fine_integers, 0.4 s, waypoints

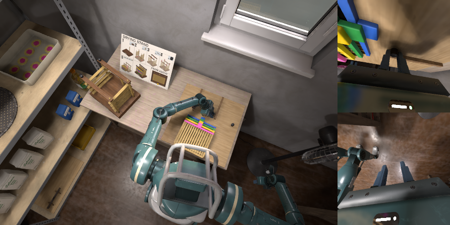R 268 -470 477, -8 8 -99, 31 -95 -10, 36. L 575 -30 528, 0 -58 -82, 100 -1 1, 20. Base. Camera 6 66 1850, 33 14 -93, 40 -92 0
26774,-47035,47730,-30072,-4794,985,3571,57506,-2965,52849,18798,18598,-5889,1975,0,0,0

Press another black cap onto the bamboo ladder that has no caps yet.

26681,-47072,47636,-30072,-4794,983,3571,57221,185,60849,17966,19240,-5696,50,-17,-35,-8
